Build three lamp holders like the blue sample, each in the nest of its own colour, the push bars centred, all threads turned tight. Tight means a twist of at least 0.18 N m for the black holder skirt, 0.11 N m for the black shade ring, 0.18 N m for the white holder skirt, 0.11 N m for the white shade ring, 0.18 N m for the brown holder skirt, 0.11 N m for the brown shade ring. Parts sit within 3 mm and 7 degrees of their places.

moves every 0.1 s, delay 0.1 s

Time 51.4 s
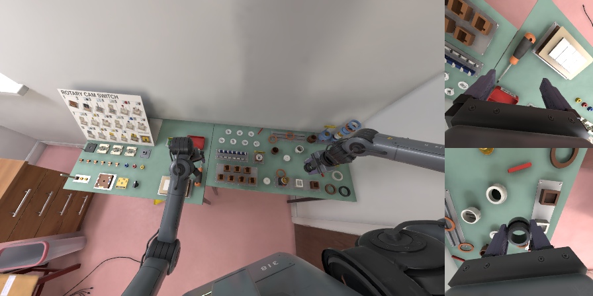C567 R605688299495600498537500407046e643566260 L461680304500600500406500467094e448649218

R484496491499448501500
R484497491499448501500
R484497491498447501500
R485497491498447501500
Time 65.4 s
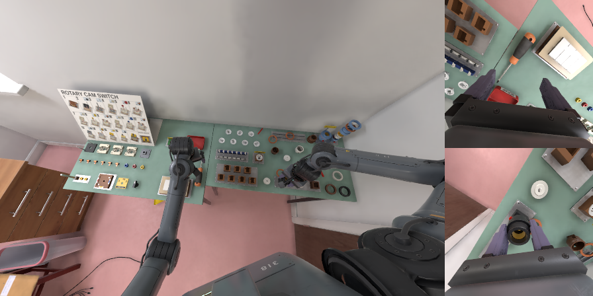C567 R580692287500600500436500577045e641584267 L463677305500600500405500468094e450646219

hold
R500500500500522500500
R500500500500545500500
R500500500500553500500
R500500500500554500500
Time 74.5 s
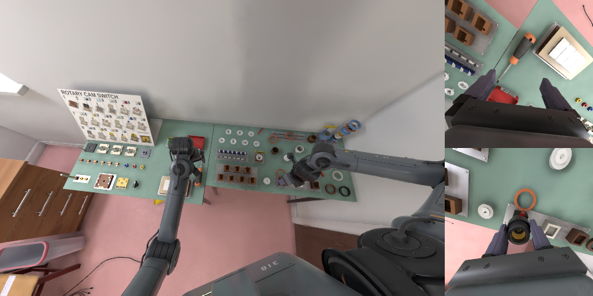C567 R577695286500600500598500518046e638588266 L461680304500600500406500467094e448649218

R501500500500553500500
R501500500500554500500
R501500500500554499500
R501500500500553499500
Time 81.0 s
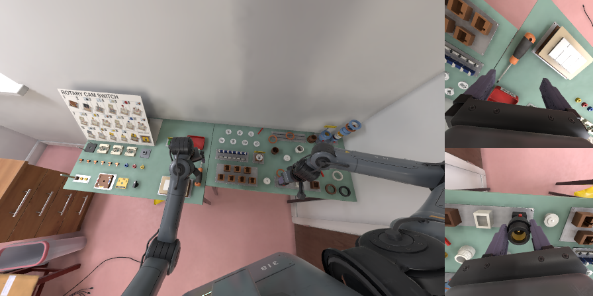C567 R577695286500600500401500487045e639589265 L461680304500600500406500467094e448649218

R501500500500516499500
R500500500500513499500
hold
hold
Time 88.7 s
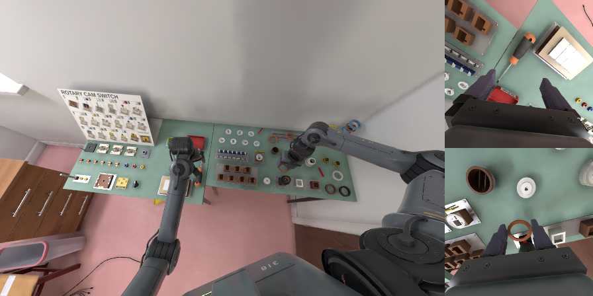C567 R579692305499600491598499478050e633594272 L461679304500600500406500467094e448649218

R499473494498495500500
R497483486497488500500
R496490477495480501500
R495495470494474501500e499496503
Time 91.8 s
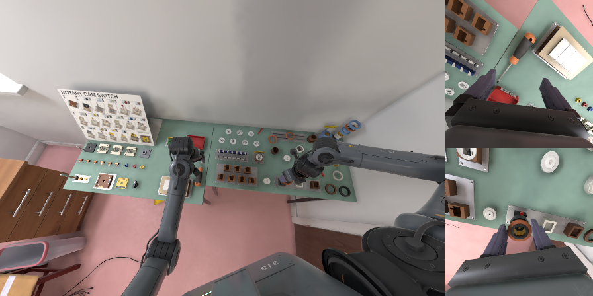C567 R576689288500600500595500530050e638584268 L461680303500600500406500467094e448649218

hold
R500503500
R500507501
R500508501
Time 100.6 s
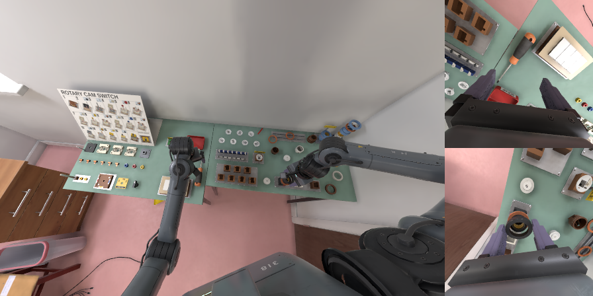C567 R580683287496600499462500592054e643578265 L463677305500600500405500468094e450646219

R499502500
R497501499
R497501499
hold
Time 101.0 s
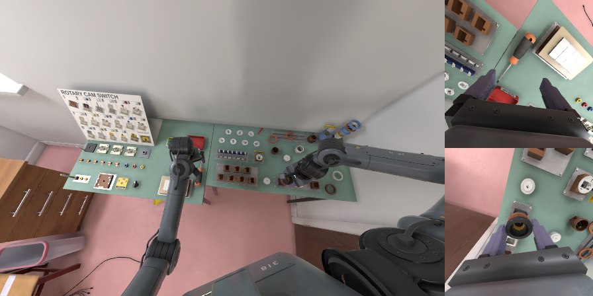C567 R576687286497600499461500592054e640582265 L461680304500600500406500467094e448649218

R499502500502500497500
R500502500503500493500e493513509
R500502499503500491500
R500503499503500491500
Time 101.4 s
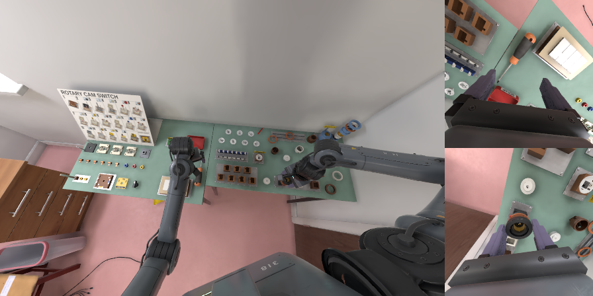C567 R579684287503600502462500592054e640583269 L463677305500600500405500468094e450646219

R500503499503500491500
R500502501503500492500
R500501501502500495500
hold
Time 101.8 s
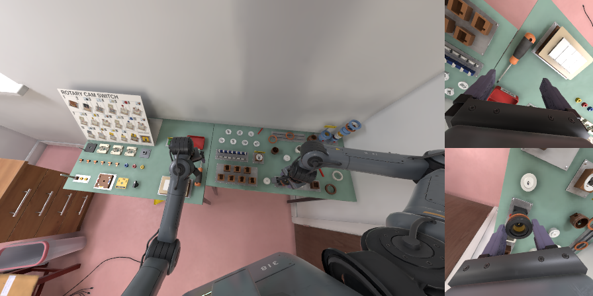C567 R576688286515599506461500592054e633594273 L461680304500600500406500467094e448649218

hold
hold
R500502500
R501503501
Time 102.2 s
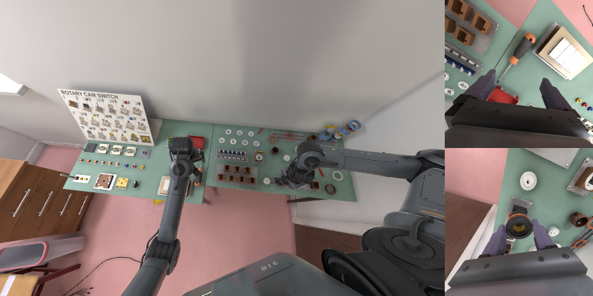C567 R576688286516598507461500592054e632594273 L461680304500600500406500467094e448649218

R501502500
hold
hold
R500501500500500500511
hold
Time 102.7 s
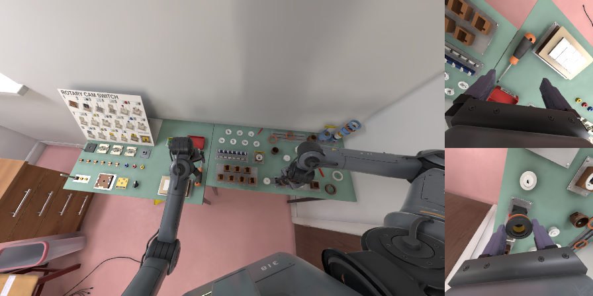C567 R579686287516599506462500592054e635592273 L463677305500600500405500468094e450646219

hold
hold
hold
R500500500
R500500500499500502500
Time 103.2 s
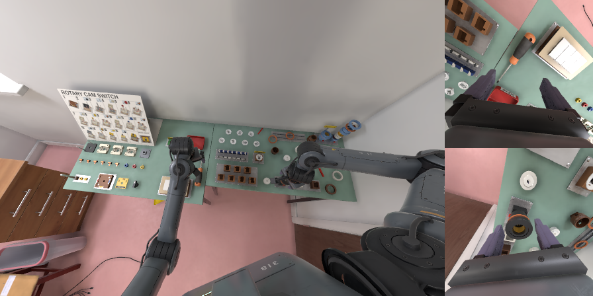C567 R576689286516599507461500592065e633594272 L461680304500600500406500467094e448649218

R501500500497500507500
R502500500496500510500
R502500500496500510500
R500500500497500508500
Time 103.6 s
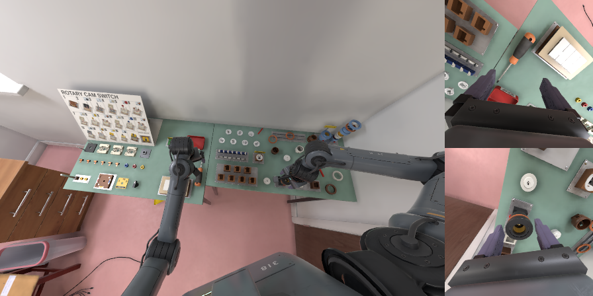C567 R577689285506600502461500592065e638586268 L461680304500600500406500467094e448649218

R499500501
hold
R499500500500500501500
R500500500500500501479
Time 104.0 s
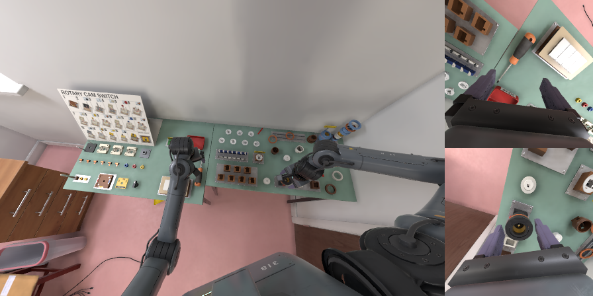C567 R579687287500600500462500592065e641581267 L463677305500600500405500468094e450646219

hold
hold
hold
hold
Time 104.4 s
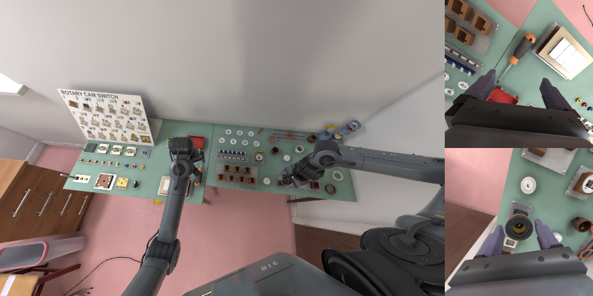C567 R577689286500600500461500592058e639584266 L461680304500600500406500467094e448649218

hold
hold
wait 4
R500501500500504500500
R500501500500523500500
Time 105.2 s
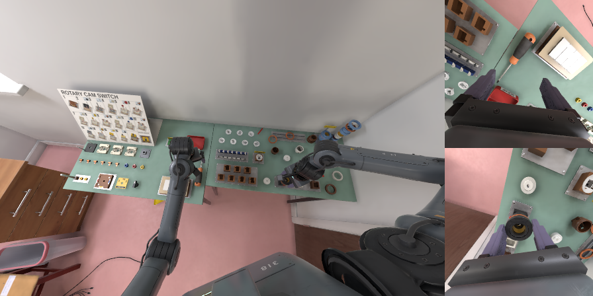C567 R577689286500600500464500593053e639584266 L461680304500600500406500467094e448649218

R500501500500543500500
R500501500500553500500
R500501500500555500500
R500501499500554500500
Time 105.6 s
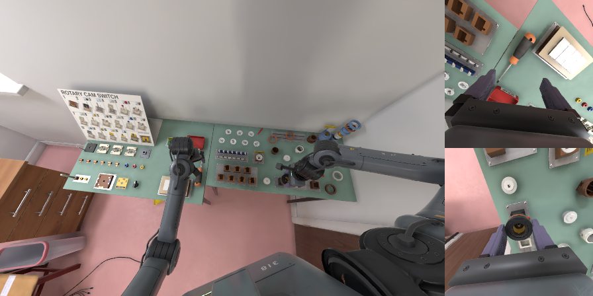C567 R579687287500600500536500593053e641582267 L463677305500600500405500468094e450646219

R500501499500554500500
R500501499499554500500
R500501499499554500500
R500501499500554500500
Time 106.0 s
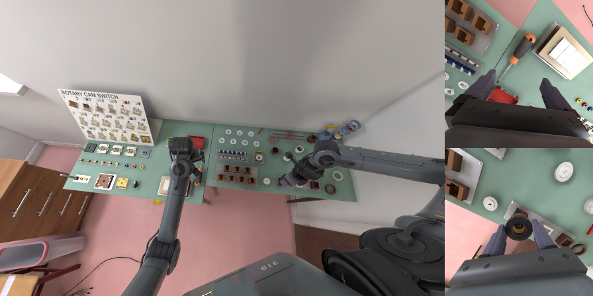C567 R579687287500600500593500537053e641582267 L463677305500600500405500468094e450646219

R500501499500554500500
R500501499499555500500
R499501499499555500500
R499501499500554500500
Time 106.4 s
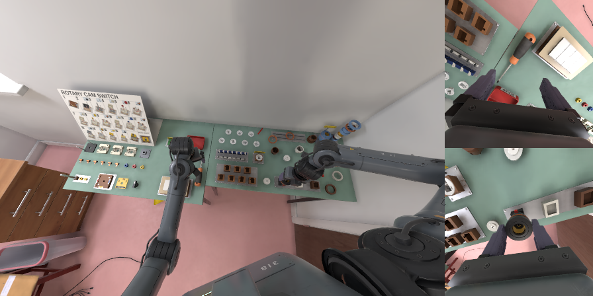C567 R579687287500600500590500456053e641582267 L463677305500600500405500468094e450646219

R499501499500554501500
R500501499500555501500
R499501499500554500500
R499501499500554500500
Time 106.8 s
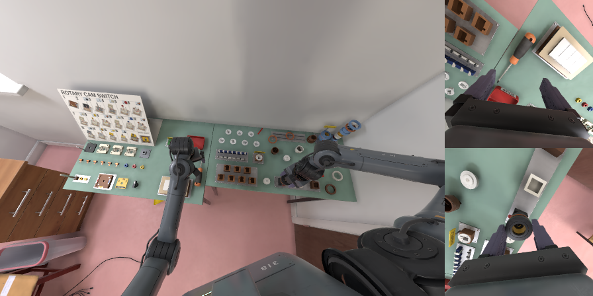C567 R579687287500600500529500404053e641583266 L463677305500600500405500468094e450646219

R499501500500554501500
R500501500499555501500e500496502
R499501500499555501500
R499501500500554500500
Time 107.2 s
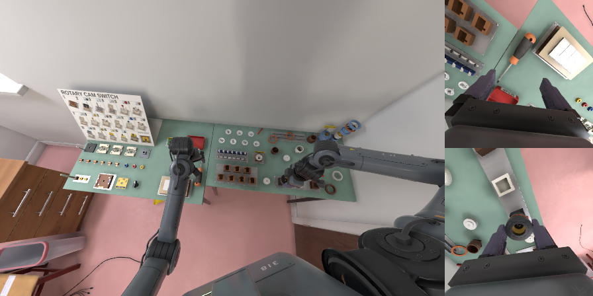C567 R579687287500600500448500414053e641582267 L463677305500600500405500468094e450646219

R499501500500554500500
R500501500500554500500
R500501500500554500500
R500501500500555500500
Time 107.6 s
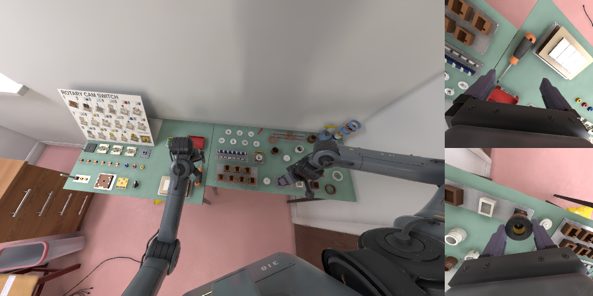C567 R579687287500600500402500480053e641583267 L463677305500600500405500468094e450646219

R500501500500551500500
R500501500500535500500
R500501500500518500510
R500501500500507500507
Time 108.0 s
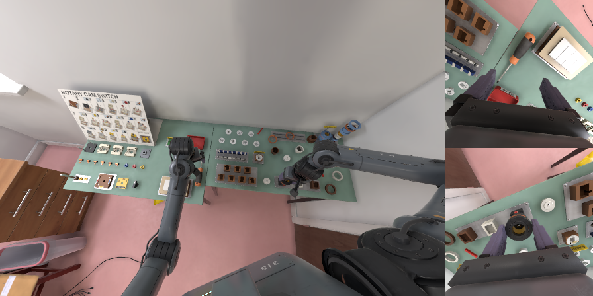C567 R579687287500600500406500534053e641583266 L463677305500600500405500468094e450646219

hold
hold
hold
hold
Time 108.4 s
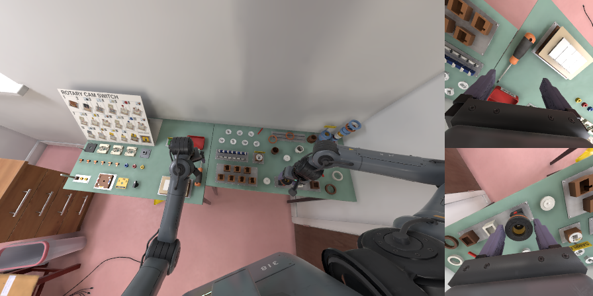C567 R577690286500600500406500534060e639586266 L461680304500600500406500467094e448649218

R500500500500496500500
R500500500500477500500
R500500500500457500500
R500500500500448500500
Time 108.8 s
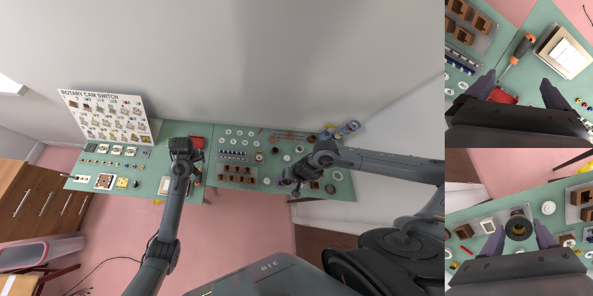C567 R577690286500600500400500501060e639586266 L461680304500600500406500467094e448649218

R500500500500447500500
R500500500500446500500
R500500500500446500500
R500500500500447500500
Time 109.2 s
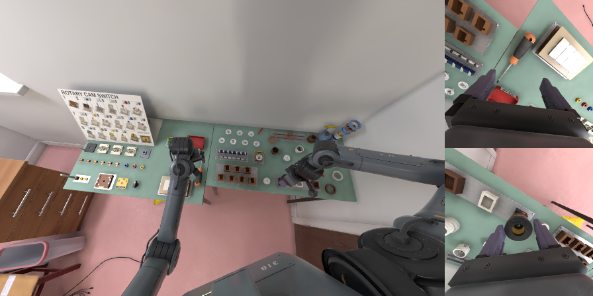C567 R577690286500600500424500435060e639586266 L461680304500600500406500467094e448649218

R500500500500446500500
R500500500500446500500
R500500500500447500500
R500500500500447500500
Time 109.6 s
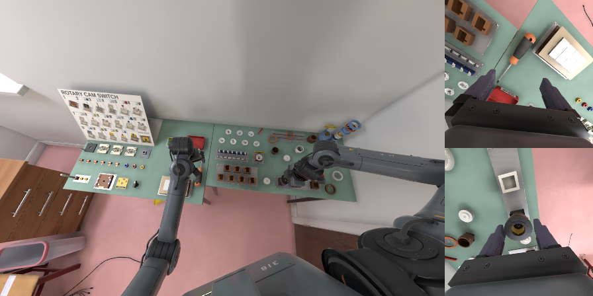C567 R577690286500600500505500400060e639586266 L461680304500600500406500467094e448649218

R500500500500446500500
R500500500500446500500
R500500500500446500500
R500500500501446500500
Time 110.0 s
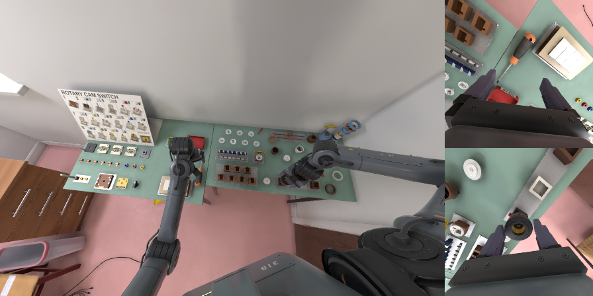C567 R577690286500600500577500436060e639586266 L461680304500600500406500467094e448649218

R500500500501447500500
R500500500500447500500
R500500500500446500500
R500500500500446500500
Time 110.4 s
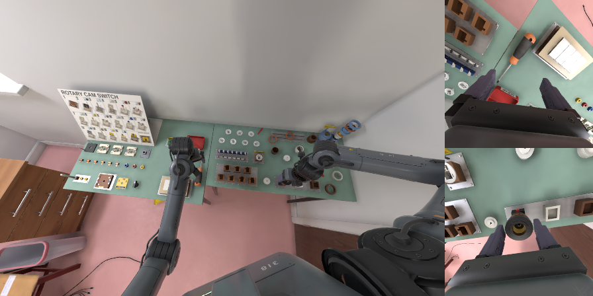C567 R577690286500600500599500512060e639585266 L461680304500600500406500467094e448649218

R500500500500447500500
R500500500500447500500
R500500500500446500500
R500500500500446500500
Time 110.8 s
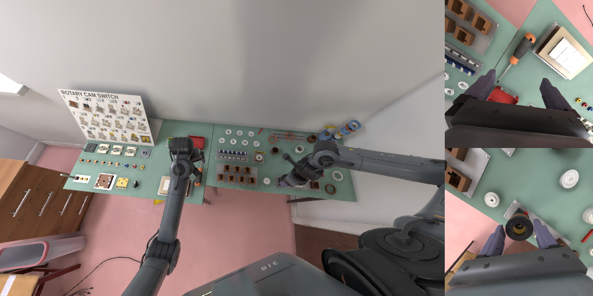C567 R579688287500600500560500580060e641583266 L463677305500600500405500468094e450646219

R500500500500446500500e499497503
R500500500500447500500
R500499501500447500500
R500500499500446500500
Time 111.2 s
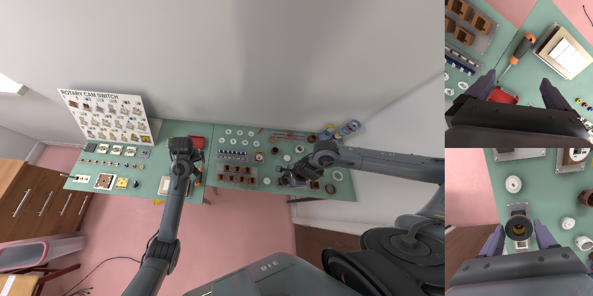C567 R577690286500600500482500598060e639584267 L461679304500600500406500467094e448649218

R500500500500449500483
R500500500500465500500
R500499500500483500500
R500499500500494500500
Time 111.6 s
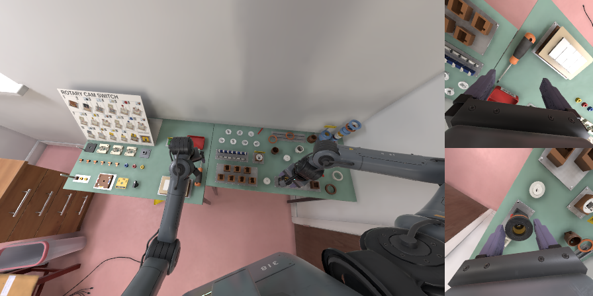C567 R577690286500600500434500575060e639584267 L461679304500600500406500467094e448649218

hold
R500500500500500500500
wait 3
R500500500500523500500
R500500500500545500500
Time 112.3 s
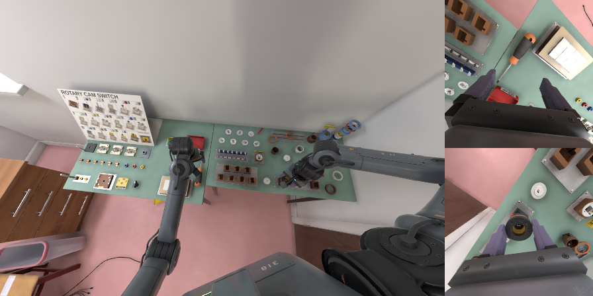C567 R577690286500600500437500577053e639584267 L461680304500600500406500467094e448649218

R500500500500552500500
R500500500500553500500
R500501500500554500500
R500501500500554500500
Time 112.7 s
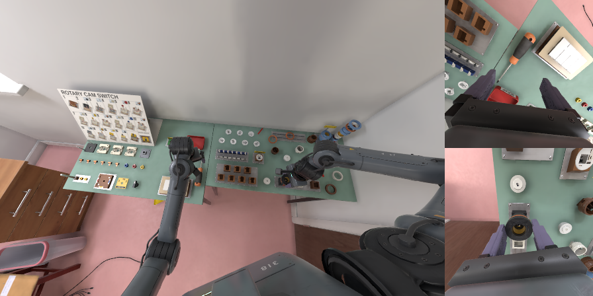C567 R579687287500600500512500599053e641582267 L463677305500600500405500468094e450646219

R501500499500554500500
R501500499500553500500
R500501499499553500500
R500501499499554500500
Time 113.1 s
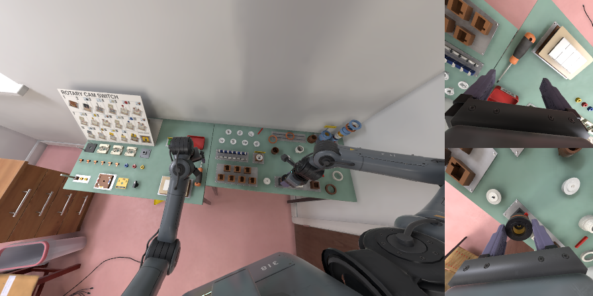C567 R579687287500600501580500560053e641582267 L463677305500600500405500468094e450646219

R500501499500554500500
R500500499500554500500
R500501499499553500500
R500501499499553500500
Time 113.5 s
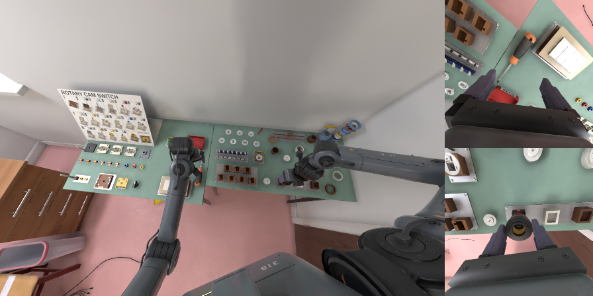C567 R579687287500600501598500482053e641582266 L463677305500600500405500468094e450646219

R499501499499554500500
R499501499500554500500
R499501499500553501500
R499501499500553501500
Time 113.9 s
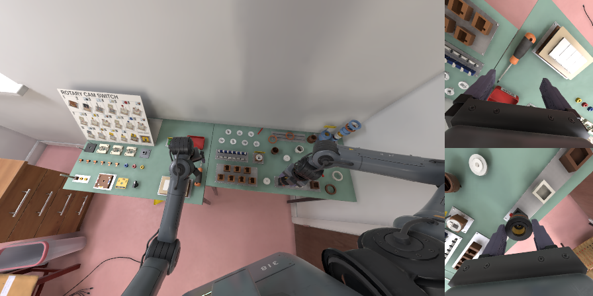C567 R579687287500600501554500416053e641583266 L463677305500600500405500468094e450646219

R499501499499554501500
R499501499499554501500e499499501
R499501499500553500500
R499501500500553500500
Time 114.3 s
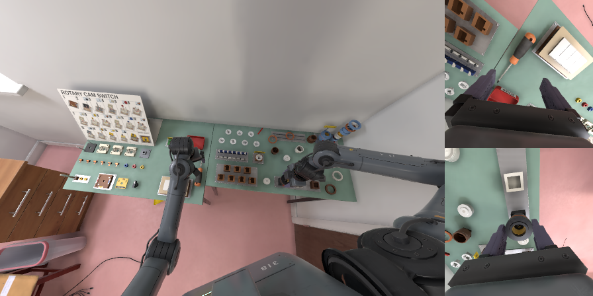C567 R579688287500600500475500403053e641583266 L463677305500600500405500468094e450646219

R499501500500554501500
R499501500500554501500
R499501500500553501500
R499501500500553501500
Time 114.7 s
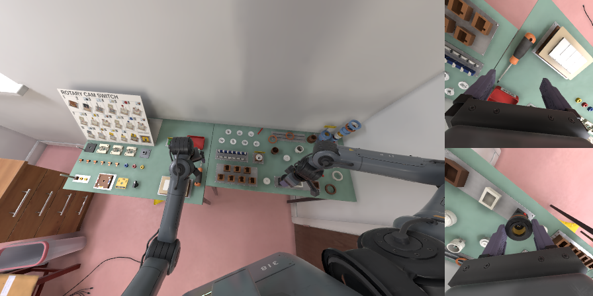C567 R579688286500600500418500443053e641583266 L463677305500600500405500468094e450646219

R499501501500554501500
R500501501500551500500
R500501501500535500500
R500501500500517500510
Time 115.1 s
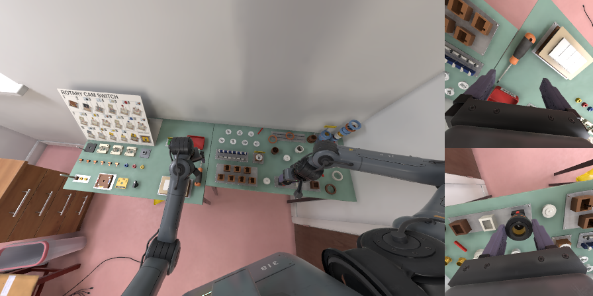C567 R577691286500600500403500525053e639586266 L461680304500600500406500467094e448649218

R500501500500507500508
hold
hold
hold
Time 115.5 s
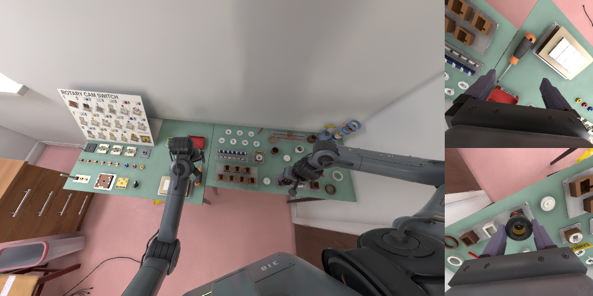C567 R579688286500600500406500535053e641584266 L463677305500600500405500468094e450646219

hold
hold
hold
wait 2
R500499501500496500500
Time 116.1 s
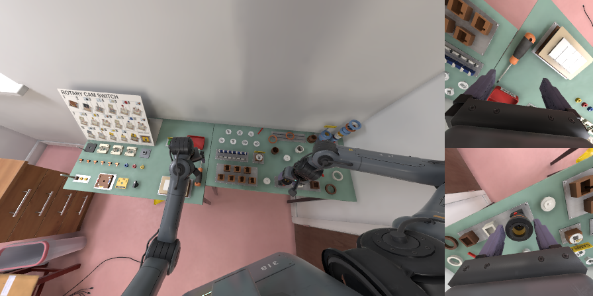C567 R577691286500600500406500534061e639586266 L461680304500600500406500467094e448649218

R500499501500477500500
R500500500500457500500
R500500500500448500500
R500500500500447501500
